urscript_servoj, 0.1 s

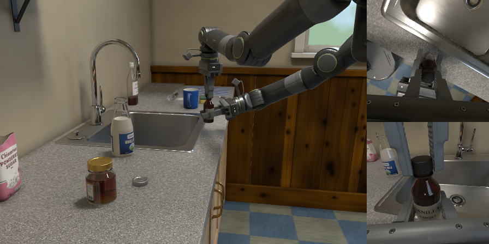R joints 51 -10 13 100 -40 -117, 694 117 88, 49 84 -25, 86 -51 0, 39. L joints 60 -2 42 7 -99 -95, 685 103 164, 0 -1 -100, 94 -34 0, 22. Torso joints 916. Camera -294 897 401, 79 -55 -26, -57 -82 0
servoj([0.8867, -0.1747, 0.2348, 1.7402, -0.6912, -2.0357]) # right
rq_move(164) # right
servoj([1.0534, -0.0281, 0.7323, 0.1138, -1.7338, -1.6603]) # left
rq_move(203) # left
set_torso([0.916])

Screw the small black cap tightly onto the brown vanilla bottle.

servoj([0.8776, -0.1732, 0.2546, 1.7235, -0.6961, -2.0194]) # right
rq_move(187) # right
servoj([1.0508, -0.0287, 0.7320, 0.1077, -1.7355, -1.9203]) # left
rq_move(254) # left
